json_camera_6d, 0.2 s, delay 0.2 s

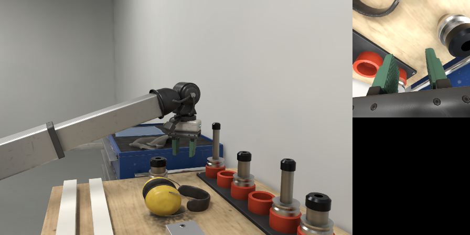R 25 108 931, -3 99 15, -95 -7 29, 43. Camera 369, 0 -99 -14
{"arm": {"position": [0.025, 0.108, 0.931], "rotation": [-0.296, 0.139, -0.945, -0.955, -0.071, 0.289], "gripper": 0.043}}

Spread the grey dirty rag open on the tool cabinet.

{"arm": {"position": [0.005, 0.080, 1.031], "rotation": [-0.135, 0.139, -0.981, -0.990, -0.054, 0.128], "gripper": 0.043}}
